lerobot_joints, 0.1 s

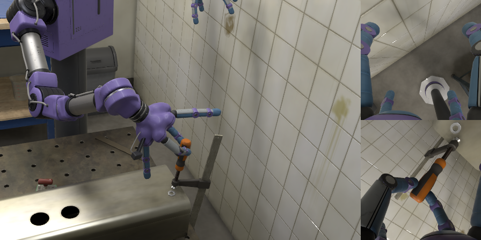R joints 50 31 71 97 -111 -99, 788 -393 297, 53 51 -68, -71 71 -1, 25, tips 0 -21 178, 142 0 161, 1 23 178, -142 0 161. L joints 17 125 130 -96 80 -11, 467 414 412, 41 15 -90, 84 -45 31, 195, tips 0 110 179, 110 0 179, 0 -110 179, -110 0 179. Camera 1282 -1418 1136, -38 75 -55, 86 50 10
{"right_j1.pos": 49.9, "right_j2.pos": 30.8, "right_j3.pos": 71.3, "right_j4.pos": 96.6, "right_j5.pos": -111.2, "right_j6.pos": -98.5, "right_grip.pos": 13, "right_thumb_x.pos": 0.0, "right_thumb_y.pos": -21.0, "right_thumb_z.pos": 178.5, "right_index_x.pos": 141.7, "right_index_y.pos": 0.0, "right_index_z.pos": 161.5, "right_middle_x.pos": 0.7, "right_middle_y.pos": 23.3, "right_middle_z.pos": 177.9, "right_ring_x.pos": -142.3, "right_ring_y.pos": 0.0, "right_ring_z.pos": 160.9, "left_j1.pos": 17.4, "left_j2.pos": 125.1, "left_j3.pos": 130.1, "left_j4.pos": -96.4, "left_j5.pos": 80.1, "left_j6.pos": -10.7, "left_grip.pos": 100, "left_thumb_x.pos": 0.0, "left_thumb_y.pos": 109.8, "left_thumb_z.pos": 178.8, "left_index_x.pos": 109.9, "left_index_y.pos": 0.0, "left_index_z.pos": 178.8, "left_middle_x.pos": 0.0, "left_middle_y.pos": -109.9, "left_middle_z.pos": 178.8, "left_ring_x.pos": -109.9, "left_ring_y.pos": 0.0, "left_ring_z.pos": 178.8}

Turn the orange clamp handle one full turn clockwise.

{"right_j1.pos": 42.9, "right_j2.pos": 31.0, "right_j3.pos": 84.0, "right_j4.pos": 84.4, "right_j5.pos": -102.3, "right_j6.pos": -87.5, "right_grip.pos": 5, "right_thumb_x.pos": 0.0, "right_thumb_y.pos": 3.0, "right_thumb_z.pos": 163.0, "right_index_x.pos": 133.6, "right_index_y.pos": 0.0, "right_index_z.pos": 167.4, "right_middle_x.pos": -0.3, "right_middle_y.pos": -10.2, "right_middle_z.pos": 155.9, "right_ring_x.pos": -133.8, "right_ring_y.pos": 0.0, "right_ring_z.pos": 167.4, "left_j1.pos": 17.4, "left_j2.pos": 125.3, "left_j3.pos": 130.1, "left_j4.pos": -96.3, "left_j5.pos": 80.1, "left_j6.pos": -10.7, "left_grip.pos": 100, "left_thumb_x.pos": 0.0, "left_thumb_y.pos": 109.8, "left_thumb_z.pos": 178.8, "left_index_x.pos": 109.9, "left_index_y.pos": 0.0, "left_index_z.pos": 178.8, "left_middle_x.pos": 0.0, "left_middle_y.pos": -109.9, "left_middle_z.pos": 178.8, "left_ring_x.pos": -109.9, "left_ring_y.pos": 0.0, "left_ring_z.pos": 178.8}
